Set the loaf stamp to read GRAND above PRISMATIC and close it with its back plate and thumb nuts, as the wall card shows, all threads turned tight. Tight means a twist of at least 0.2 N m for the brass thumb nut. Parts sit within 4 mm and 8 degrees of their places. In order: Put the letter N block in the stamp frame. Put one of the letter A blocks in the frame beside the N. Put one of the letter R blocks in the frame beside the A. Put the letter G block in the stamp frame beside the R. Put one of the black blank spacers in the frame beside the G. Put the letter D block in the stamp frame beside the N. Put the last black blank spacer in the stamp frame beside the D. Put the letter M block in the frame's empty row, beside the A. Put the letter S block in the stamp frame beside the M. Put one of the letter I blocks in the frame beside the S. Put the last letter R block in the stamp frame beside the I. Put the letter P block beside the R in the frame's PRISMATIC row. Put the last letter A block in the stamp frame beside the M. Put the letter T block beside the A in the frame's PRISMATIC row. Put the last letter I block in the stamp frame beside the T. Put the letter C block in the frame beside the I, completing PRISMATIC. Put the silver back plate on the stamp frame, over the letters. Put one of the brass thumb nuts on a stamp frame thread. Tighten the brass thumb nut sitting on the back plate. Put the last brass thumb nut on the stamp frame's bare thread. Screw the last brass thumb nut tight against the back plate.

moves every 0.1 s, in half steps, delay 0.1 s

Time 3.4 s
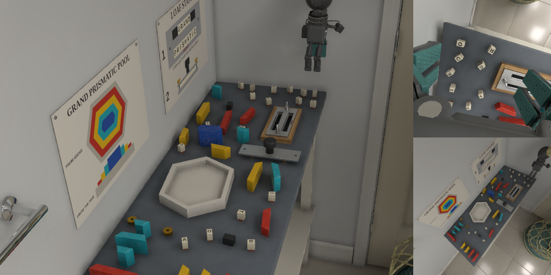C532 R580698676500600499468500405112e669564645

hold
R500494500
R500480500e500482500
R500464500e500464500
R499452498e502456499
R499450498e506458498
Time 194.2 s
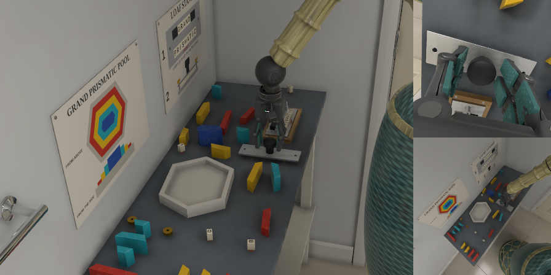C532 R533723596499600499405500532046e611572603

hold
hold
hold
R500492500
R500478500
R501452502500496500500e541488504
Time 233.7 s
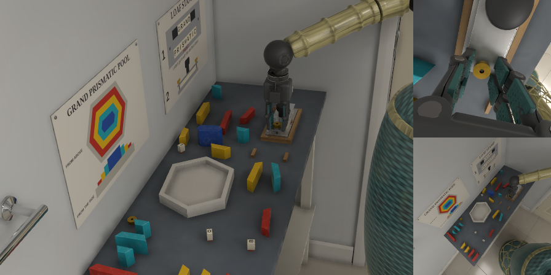C532 R542722623500600499598500478032e655634654

R502500499500400500500e504516505
R500500500500400500500
R500500500500400500500e503512503
R499500498500402500500e504516505
R500500497500402500500
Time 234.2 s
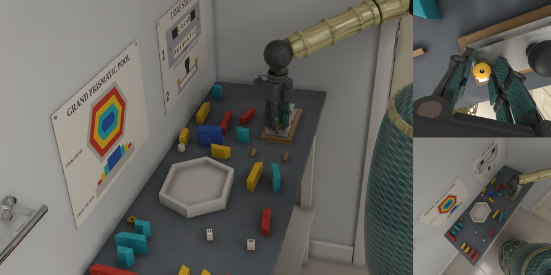C532 R543722623500600499575500567032e655637655

R500498500500400500500e503512503
R500498500500406500500
R499500498500424500500
R499500498500446500480e503510503
R499500498500474500500
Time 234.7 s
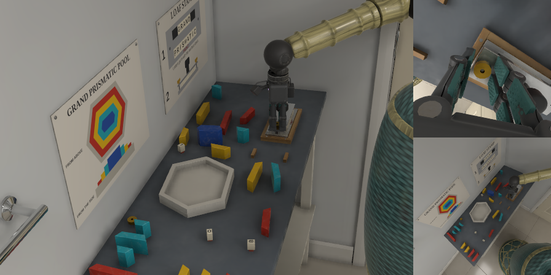C532 R542722622500600499502501600032e656640656

hold
R500500500500500500500
R500500500500508500500
R500500500500532500500
R500500500500558500500
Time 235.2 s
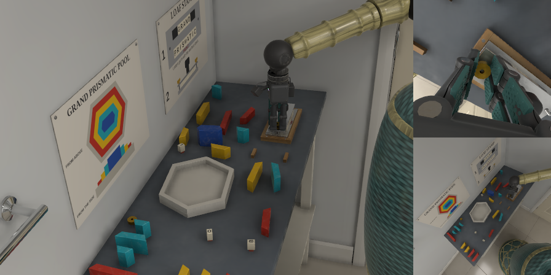C532 R542722622500600499501501600020e656641656

R500500500500580500500e502492499
R500500500500594500500
R500500500500600500500e497490497
R500500500500600500500
R500500500500600500500e500490497
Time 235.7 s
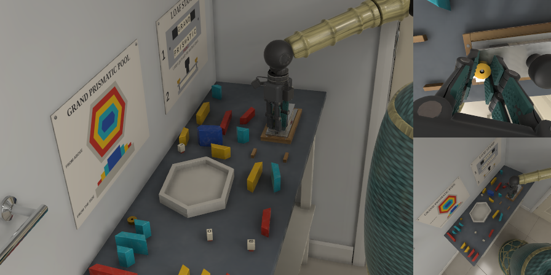C532 R542722622500600499573501568020e656638655

R500500500500600500500
R500500500500600500500e497488497
R500500500500600500500
R500500500500600500500e496486495
R500500500500598500500e496488495
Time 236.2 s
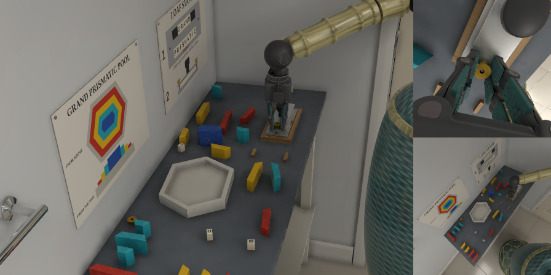C532 R542722623500600499598500480020e655634654

R500500500500598500500e496488495
R500500500500600500500
R500500500500600500500e496486495
R499500498500602500500
R500500500500604500500e495484494
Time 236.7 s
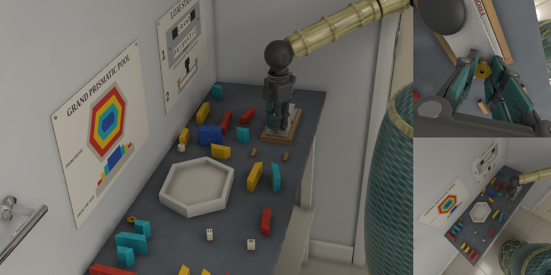C532 R542722622500600499541499409020e654631653

R500500500500604500500
R500500500500604500500e495484494
R500500500500604500500
R500500500500604500500e493482492
R500500500500604500500
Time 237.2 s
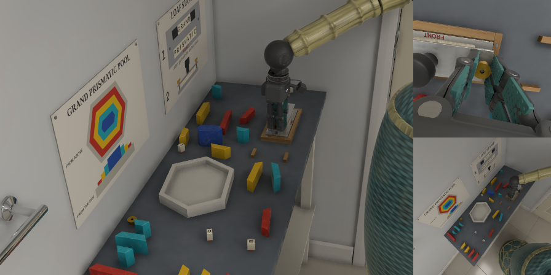C532 R542722622500600499446499416020e653625651

R500500500500604500500e493480492
R500500500500604500500
R499500498500604500500e495478491
R500500500500604500500
R499498498500604500500e492476488
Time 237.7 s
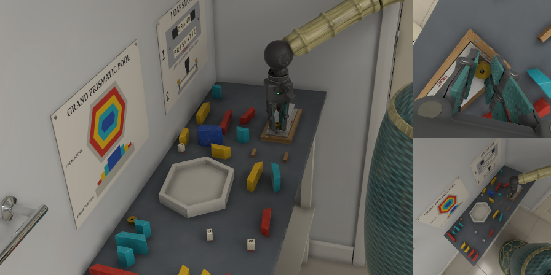C532 R542722622500600499400500498020e651619649

R500498500500606500500
R500498500500598500500e492476488
R500498500500578500500
R500498500500554500500
R499498498500526500500
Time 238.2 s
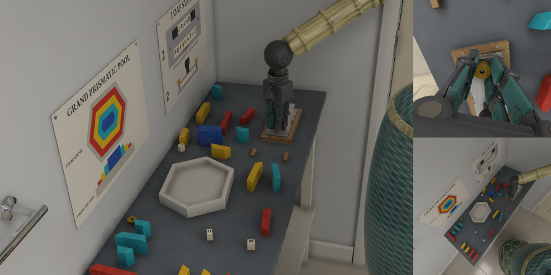C532 R542722623500600499433501574020e649613645

R499498498500508500500
hold
hold
R502498499500500500512
hold
hold
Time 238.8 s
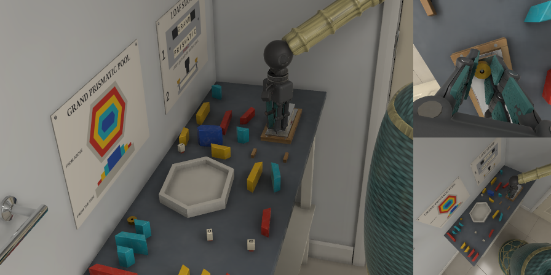C532 R542722622500600499439501579022e648611645

R499500498
R499500498500490500500e502510506
R500500500500470500500e505516509
R500500500500446500500
R499500498500420500500e508524512
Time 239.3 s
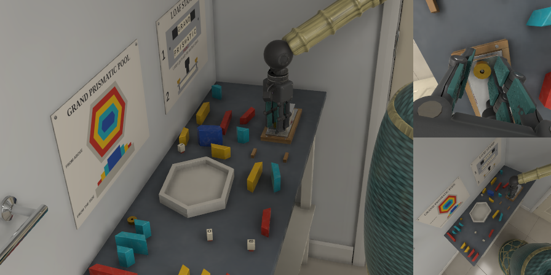C532 R542722622500600499431501572032e649613646

R499500498500402500500
R500500500500398500500e512530514
R500500500500398500500
R500502500500396500500e508526512
R499500498500396500500e508526512
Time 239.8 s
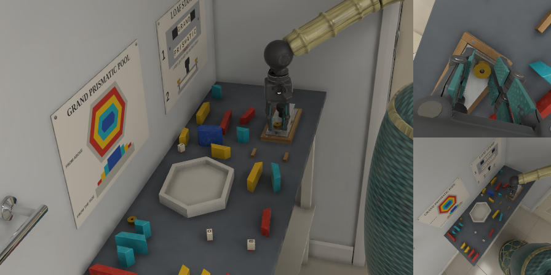C532 R543722623500600499400500493032e651619649

R500500497500396500500
R500500500500396500500e508522509
R500500500500398500500
R500500500500398500500e504522507
R499498498500396500500e505524509
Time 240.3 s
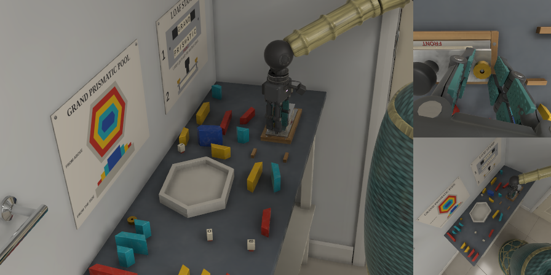C532 R543722623500600499450499413032e653625651

R500500497500396500500
R500500500500398500500e502518506
R500500500500398500500
R499500498500396500500e502518506
R499500498500396500500
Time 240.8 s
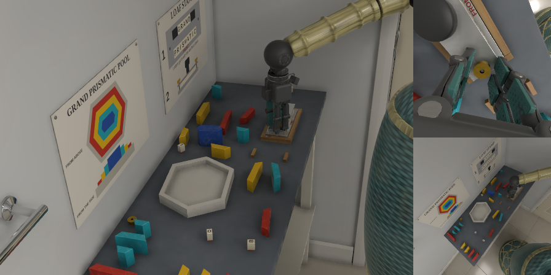C532 R543722623500600499544499410032e654630653

R499500498500398500500e502518506
R500500500500398500500
R502500499500396500500e507516505
R500498500501396502500
R500500500500404500500e504516505
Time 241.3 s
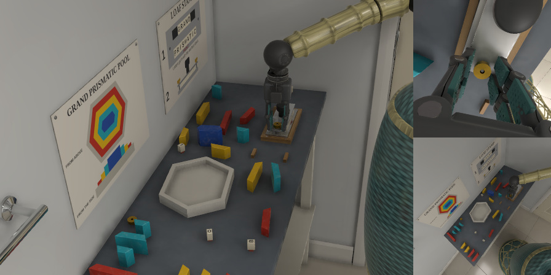C532 R542722623500600499599500488032e655635654

R499500498500424500500
R499500498500448500480
R500500497500476500500
R500500497500494500500
hold
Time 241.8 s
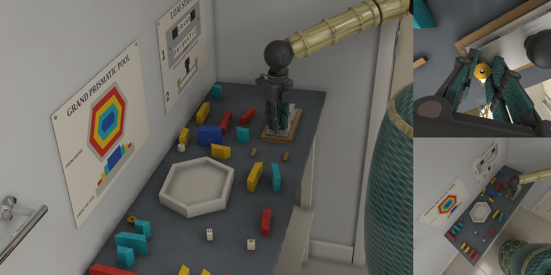C532 R543722623500600499589500546021e655637655

R500500500500508500500
R500500500500530500500e500500500
R500500500500556500500
R499500498500580500500e499492498
R499500498500596500500
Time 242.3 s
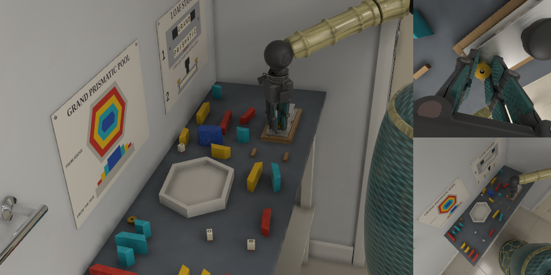C532 R543722623500600499597500526020e655636655

R499500498500604500500e497488497
R499500498500604500500
R500500500500604500500e499486496
R500500500500604500500
R500500500500602500500e499486496
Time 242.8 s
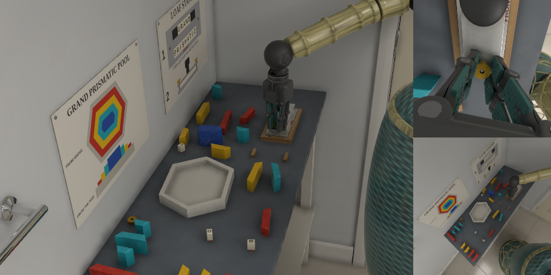C532 R543722622500600499577499436020e655632654

R500500500500602500500
R500500500500604500500e495484494
R500500500500604500500
R499500498500604500500e495484494
R500500500500604500500
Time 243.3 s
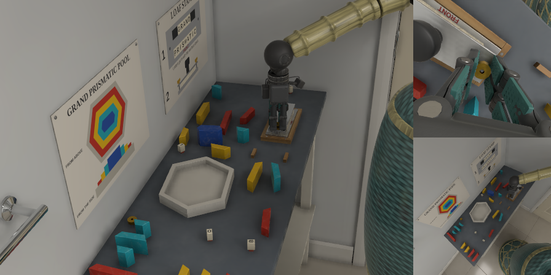C532 R543722622500600499490499401020e654627652

R500500500500604500500e495482494
R500500500500604500500
R499500498500604500500e493480492
R500500500500486500500
hold
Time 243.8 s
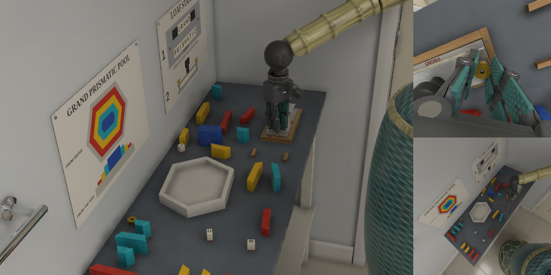C532 R542722622500600499412500453021e652622650

R500498500
hold
hold
R497498500500512500500
R497498500500524500500e497498500
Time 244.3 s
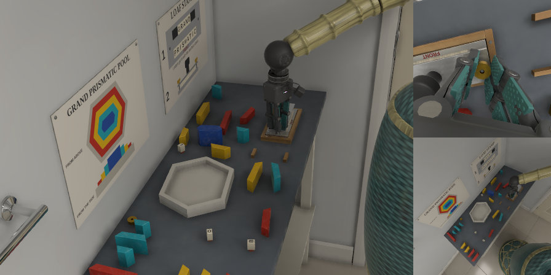C532 R543722623500600499426499433020e653623650

R499498498502532499500
R499498498500534500500
R499498498500530500500e499496498
R499498498500524500500
R499498498500516500500
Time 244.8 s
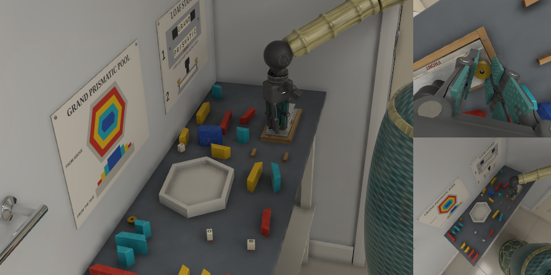C532 R542723623500600499412500453020e652622650

hold
hold
R499498498501502502519
hold
R499498498500502500500
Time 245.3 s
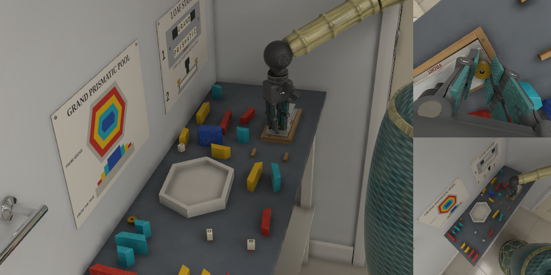C532 R542723623500600499409500459020e652621650

hold
R500498500
R500490500
R497476497500498500500
R491460489500494500500e500486494
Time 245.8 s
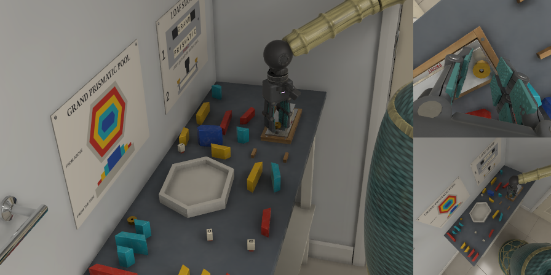C532 R542722623500600499409500459040e652621650

R478450477500486500494e485482492
R452464454502468499500e445480489
R427484431502452496500e404482488
R408496415502442496500e381488484
R400498409502436499500e373494478
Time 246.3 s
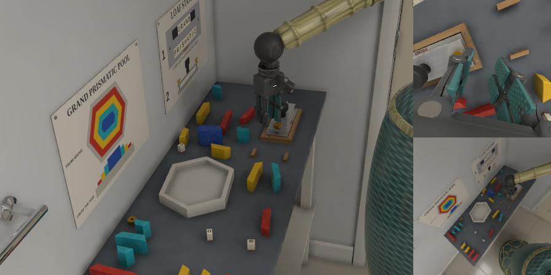C532 R532712613501600500421501439034e641616647

R399500405502434499500e369500471
R399500405502432499500e373504467
R399500405503432500500e378508460
R399500405501434502500e383512456
R399500405501434502500e384518452
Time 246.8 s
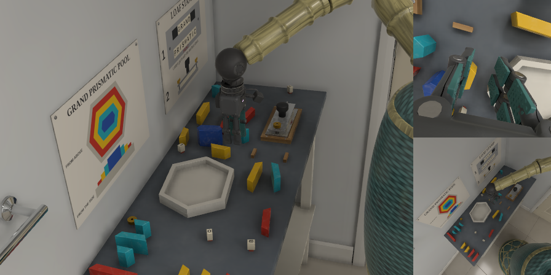C532 R505712588502600503471504404034e605616638

R397500406501434502500e389520448
R397502406503434503500e392524443
R397500406503432503500e397526439
R399500405503432503500e401530435
R397500406503434503500e407530430
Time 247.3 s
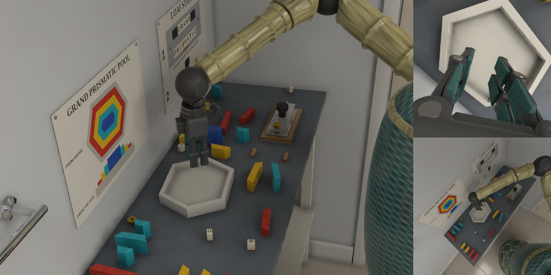C532 R477712562499600505534505406034e574622623

R399502408503434503500e410536427
R399502408501432504500e416536425
R400514409501434504500e419544422
R406524413502438506500e425550422
R423540429502450506500e442548436
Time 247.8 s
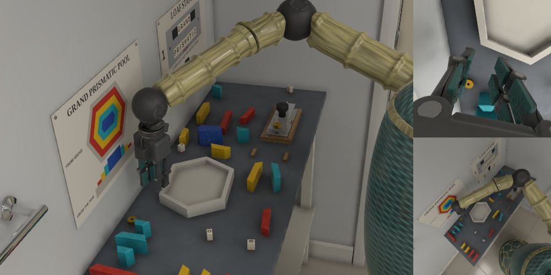C532 R450713536494600504583507444034e549632602

R445546452501464504500e458546454
R471536475498480504500
R489520494
R498508504
R500502503501500502500
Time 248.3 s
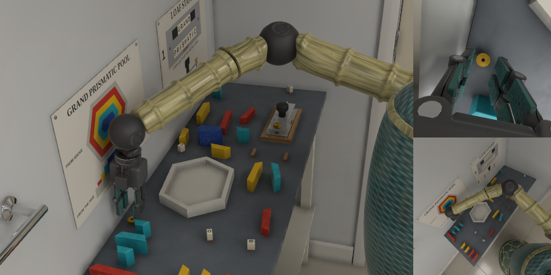C532 R437723524491600502595509470034e539642591

hold
hold
hold
hold
R501500502
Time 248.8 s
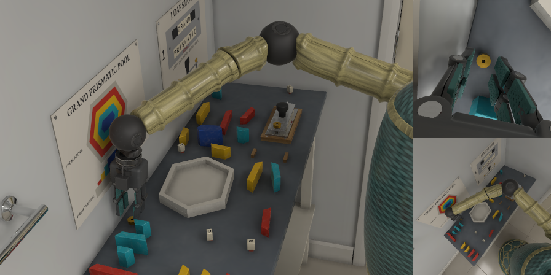C532 R437723524490599502595510470034e539642591

R501502502
hold
hold
hold
Re500488494
Re503464485
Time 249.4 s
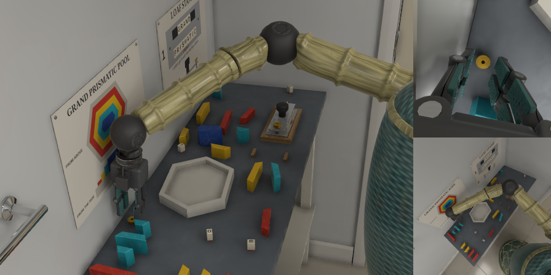C532 R437723525490599502595510470034e539642591

Re502448475
Re502442469
Re502444466
Re504446465
R501498502e503450463
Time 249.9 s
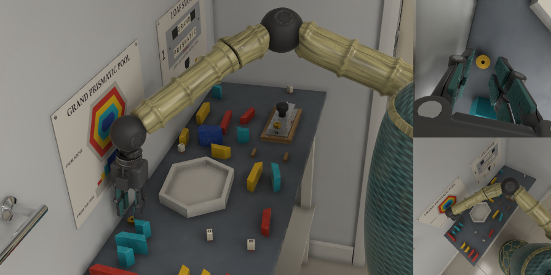C532 R437723524490599503595510470034e540629584

Re504452462
hold
hold
hold
hold
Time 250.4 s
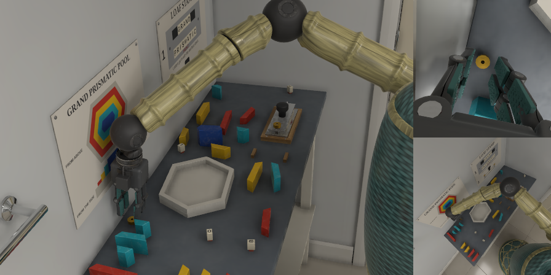C532 R437723525490599503595510470034e541620578

hold
R499506498
R497514500
R497530500
R500538500
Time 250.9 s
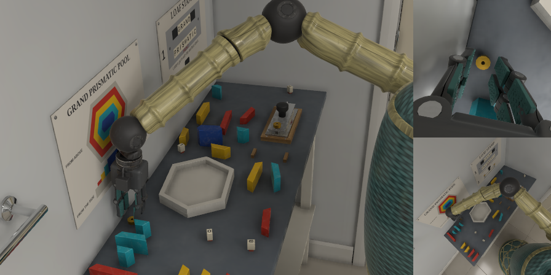C532 R437725525490599502595510470034e540621577

R500534500
R500520500
R500508500
hold
R500500500500500500479
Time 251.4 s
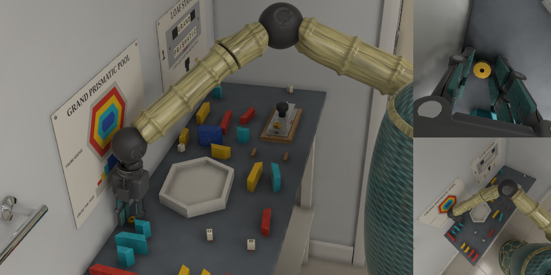C532 R437732525490599502595510470034e538624577

hold
hold
hold
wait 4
R502498499
hold
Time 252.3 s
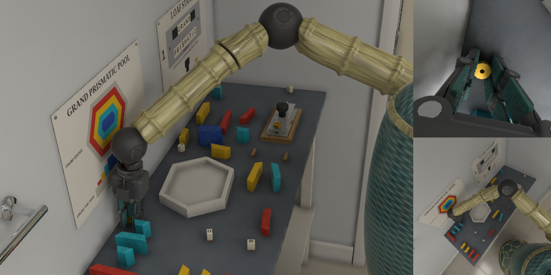C532 R437732525490599502595510470020e538625577

hold
hold
R500492500
R500480500
R500452500
R501426502
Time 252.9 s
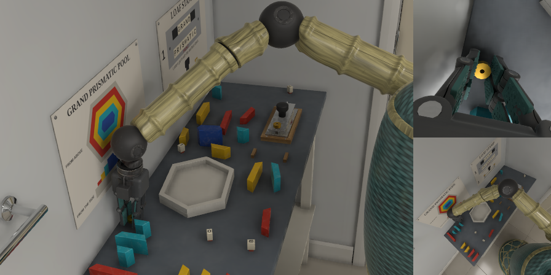C532 R437730524490599502595510470020e539623577

R512410514499496498500e530456519
R528410529499492498500e541456538
R551432559499486498500e556456565
R572458583500480497500e569464586
R584480597499478496500e578476599
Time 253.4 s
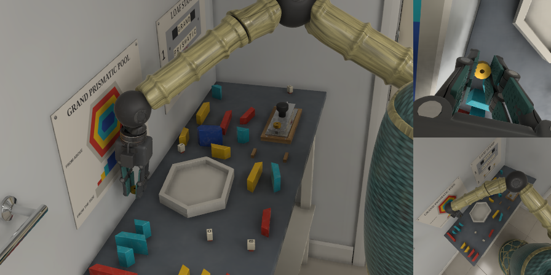C532 R443709531490599502597510476020e549611584

R591496601499476496500e582488601
R590502604499474496500e587494600
R592500603499474496500e590498594
R592500606502474496500e593502589
R592502606502474496500e596506583
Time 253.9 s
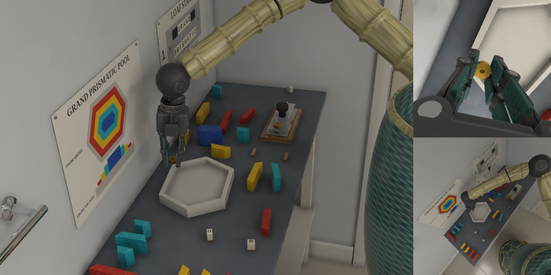C532 R466706559491600499600509498020e572607611

R592502606500476494500e598510579
R593502604500476494500e602512575
R592502603502474496500e604516568
R590502604500474497500e608520563
R592502606502476496500e609520556
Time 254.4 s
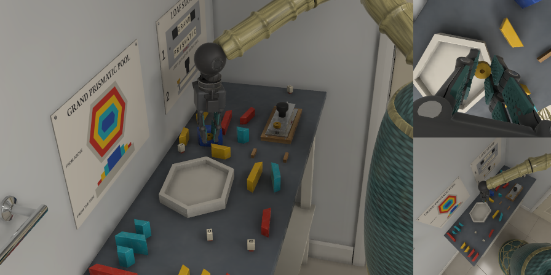C532 R491706587494600498597507522020e600609632

R593502604502476496500e610522550
R592502603502474496500e609526543
R590502604502474496500e609528538
R590502604502474496500e610530532
R592502606502474496500e607530526
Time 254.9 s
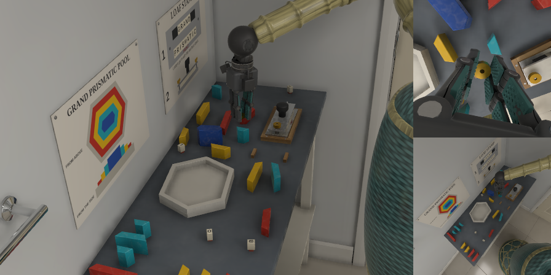C532 R516706616496600498590505544020e631616646

R593502604502476496500e605532520
R592500603502476496500e602532514
R592502603502474496500e597532508
R588504601502476496500e589532505
R576516588503480497500e575534504
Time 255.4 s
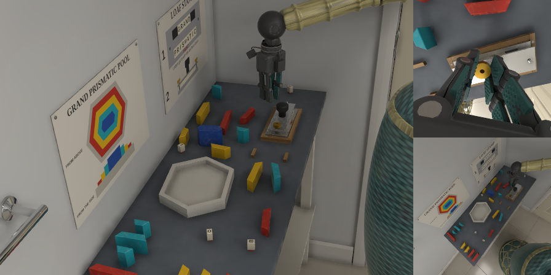C532 R541707644498600498577503564020e660625651

R562528571503482497500e556534504
R537542542503488497500
R516548518
R504538505
R501520502
